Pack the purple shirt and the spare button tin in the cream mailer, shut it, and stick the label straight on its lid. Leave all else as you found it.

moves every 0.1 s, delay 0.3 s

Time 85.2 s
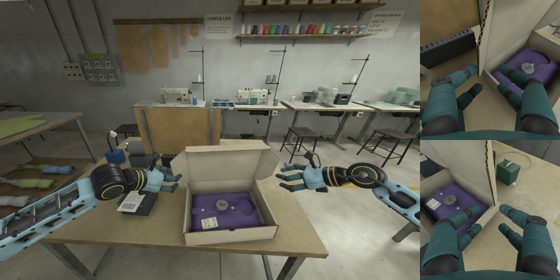C528 R571597353442557558571500570029t519477631i519523631m481523631r481477631e623576248 L464596351550557565579501439030t519521631i519474631m481479631r481521631e382580264

L500499499
hold
R501500499 L501498500
hold
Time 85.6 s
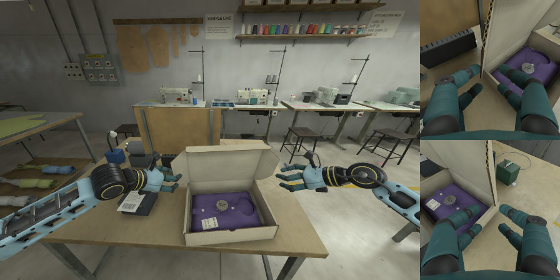C528 R571597353442557558571500570029t519477631i519522631m481522631r481478631e623576247 L465596351550557565579501439026t519521631i519478631m481479631r481521631e382580264

hold
hold
hold
B500499500
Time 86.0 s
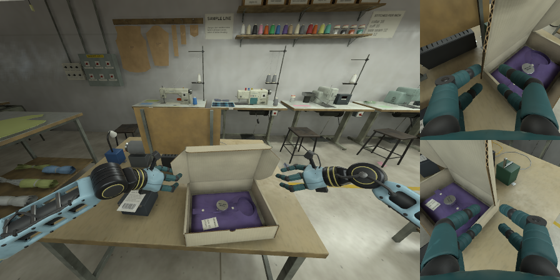C528 R571598353442557558571500570029t519477631i519522631m481522631r481478631e623576247 L465596351550557565579501439025t519521631i519480631m481479631r481521631e382580264

R499499499 L499500500 B500498501
R499499499 L499500501i500502499 B499496503
R498500499500501500500 L498499503500501500500 B498494504
R497500498 L497499503 B498492504
R497499498501502500500 L497499504500502500500 B498491505
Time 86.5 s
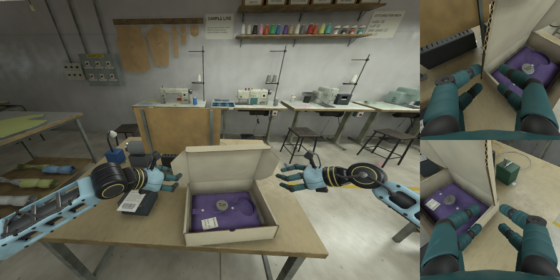C528 R571598353442557558571500570029t519477631i519522631m481522631r481478631e623576247 L465596351550557565579501439025t519521631i519480631m481479631r481521631e382580265

R496499499 L496500505 B497490507
R495500499500502500500 L495500506500502500500i500501500 B497489508
R494500499500502500500 L494499507500502500500 B496487508
R493500499500502500500 L493499508500502500500 B496486508
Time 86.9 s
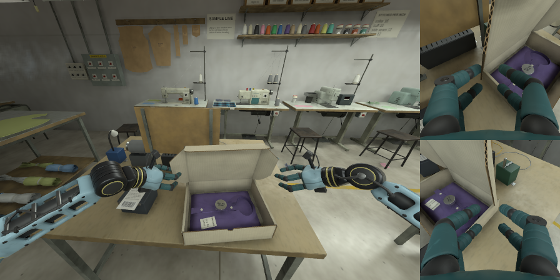C528 R570598353443557560572500569029t519477631i519522631m481522631r481478631e623576247 L463596353551557564578501438025t519521631i519480631m481479631r481521631e382580265

R493499499500502500500 L494499508500502500500 B496486509
R493499500500503500500 L493499509500503500500i500501500 B496485509
R492499500500503500500 L493499510 B496484509
R492499499500503500500 L493499509500503500500 B496484510
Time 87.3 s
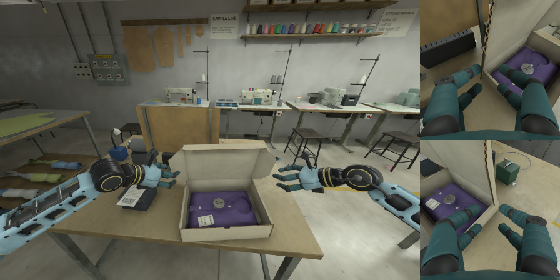C528 R568598353445557561574500568029t519477631i519522631m481522631r481478631e623576247 L462596355552557563577500436025t519521631i519479631m481479631r481521631e382580266

R493500499 L494499509 B496485510
R492500499500502500500 L493499509500503500500 B496485510
R492499500500502500500 L493500510 B496485509
R493499500500503500500 L493500509501502500500 B496486509
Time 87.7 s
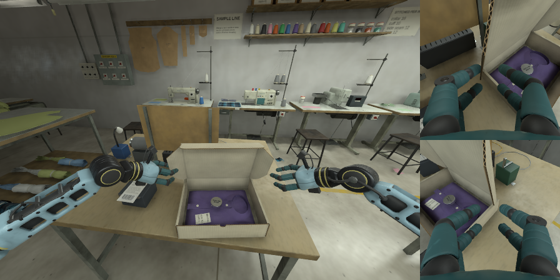C528 R566598353447557562576500565029t519477631i519522631m481522631r481478631e622577248 L459596359554557561575500434026t519521631i519479631m481479631r481521631e382580267

R494499500 L494500508501502500500 B496487508
R493499500501502500500 L494499508500502500500 B496487508
R493499499501502500500 L495499507500502500500 B497488507
R494499499 L496499506500502500500 B498490506
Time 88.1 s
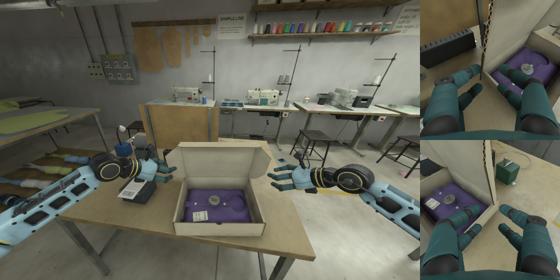C528 R563598354448557563578500563029t519477631i519522631m481522631r481478631e622577249 L457596362556557560573500432026t519521631i519479631m481479631r481521631e383581268

R496500500500502500500 L496500506 B498492505
R496500500 L496500505 B498493505
R497499499 L497500503500501500500i500502500 B498495504
R497499499500501500500 L498499501 B499496502
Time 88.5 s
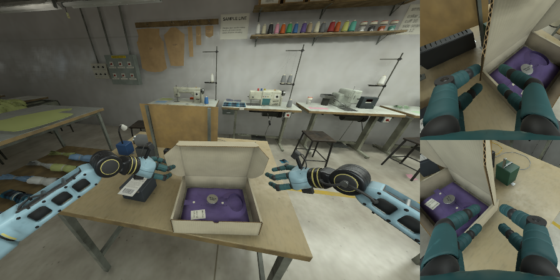C528 R561598354450557565579500561029t519477631i519522631m481522631r481478631e622578250 L455596365557557559571500430026t519521631i519479631m481479631r481521631e384581269

Li500502499
L499500500
hold
hold
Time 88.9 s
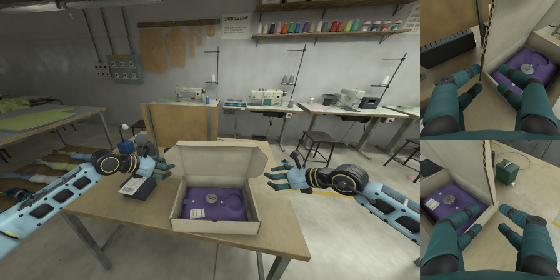C528 R561598354451557566580500560029t519477631i519522631m481522631r481478631e622578250 L455596366558557558571500429026t519521631i519479631m481479631r481521631e385582269

L500499499
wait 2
R495497507t500505500i500496500m500496500r500504500 L502498500501497499500t500497499i500503499m500504499r500497499
R491494515501501501500 L504497500501494499500t500491497i500511497m500512496r500488496
R487493519t500501500i500499500m500499500r500501500 L505497501501494499500t500486495i500520493m500521492r500480493
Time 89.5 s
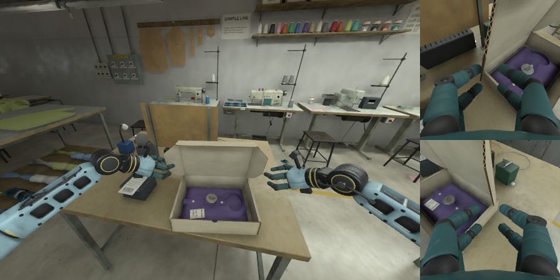C528 R560598354451557566580500560029t519477631i519522631m481522631r481478631e622578250 L455596366558557558571500429025t519521631i519480631m481479631r481521631e385582269

R487493519501502501500t500504499i500492498m500493498r500507499 L506497502501495499500t500485494i500524490m500523489r500478490
R487494517t500501500i500499500m500499500r500501500 L505497502t500506502i500495502m500492503r500507503
R488495514501502500500t500505499i500493498m500493498r500506498 L504497502501498500500t500511504i500487505
R492497509t500499501i500502501m500501501r500499501 L503498501t500511504i500486505m500488505
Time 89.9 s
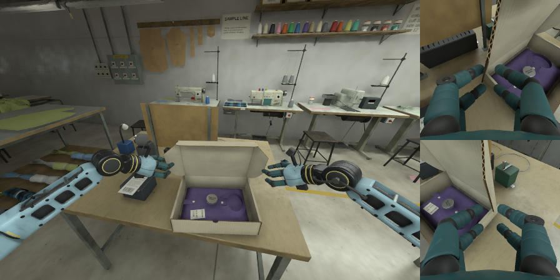C528 R558596358451557566580500560022t519481631i519519631m481519631r481481631e620580254 L456595367556557561574500433009t519512629i519487629m481490628r481511628e385582270

L502499500500499500500t500504502i500490503m500492503
Ri500503501m500503501 Lt500500501m500495502
R500499500t500505500i500496501m500501501r500504501 Lt500494500i500506500m500503501r500496501
Ri500495500r500505500 Lt500493499i500508499m500506500r500496500
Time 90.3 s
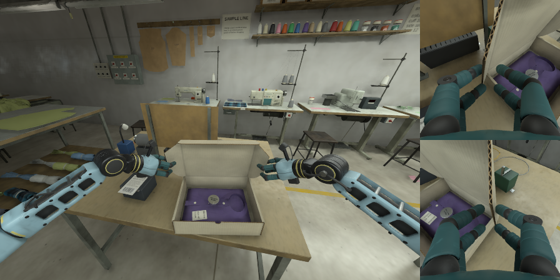C528 R554595363452556567581500559015t519484631i519516630m481515630r481484630e616582260 L457595368554556563576500435020t519518631i519482631m481484630r481516630e386582271

Rt500506500i500495500r500505500 Lt500493499i500504498m500507499r500495500
Rt500506500i500500499r500506500 Lt500494500i500501499m500507499r500495500
Rt500506500r500505500 L501499499t500495500i500500499m500507499r500495500
Rt500506500i500501500r500505500 Lt500495500r500495500
